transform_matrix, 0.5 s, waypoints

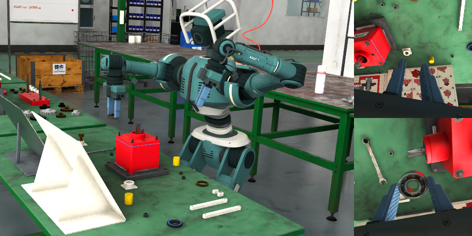R 511 -84 203, 0 0 -100, 17 99 0, 46. L 464 334 320, 28 -22 -94, 60 80 -1, 24. Base. Camera 1729 1441 654, -70 -67 -23, -70 71 6
right matrix: -0.985 0.172 0.004 0.511 0.172 0.985 -0.001 -0.084 -0.004 -0.001 -1.000 0.203; gripper: 0.046
left matrix: -0.749 0.601 0.277 0.464 0.561 0.799 -0.218 0.334 -0.353 -0.008 -0.936 0.320; gripper: 0.024
base: 0.000 0.000 0.000

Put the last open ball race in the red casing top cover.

right matrix: -1.000 0.010 0.005 0.489 0.010 1.000 0.004 -0.001 -0.005 0.004 -1.000 0.246; gripper: 0.036
left matrix: -0.749 0.602 0.277 0.463 0.560 0.799 -0.220 0.335 -0.354 -0.009 -0.935 0.320
